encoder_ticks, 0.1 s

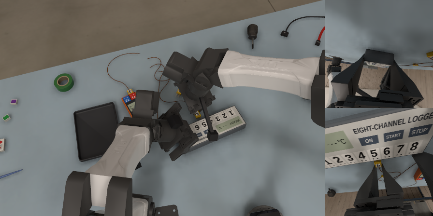R joints 56 44 64 56 103 37, 345 99 879, 33 10 -94, -28 96 0, 15. L joints 17 -21 151 22 53 -49, 262 161 873, 19 -68 -71, 97 26 0, 70. Camera -81 196 1670, 50 0 -87, -14 -99 -8
2682,2551,2777,2681,3215,2474,15,2237,1811,3765,2302,2653,1492,70

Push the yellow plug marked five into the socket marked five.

2682,2549,2781,2677,3215,2474,5,2237,1811,3764,2302,2653,1492,60
